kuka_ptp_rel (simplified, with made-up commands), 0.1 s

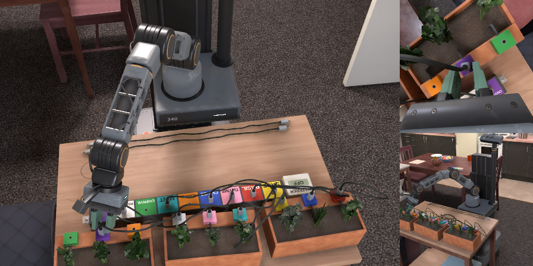R joints 22 39 66 -1 42 1, 674 -246 881, 50 -21 -84, -38 -93 1, 24. Torso joints 307. Base. Camera 1196 -68 1886, -61 7 -79, 11 99 0

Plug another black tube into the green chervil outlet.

PTP_REL {A1 -0.04, A2 -1.10, A3 0.36, A4 -0.18, A5 0.95, A6 -0.21}
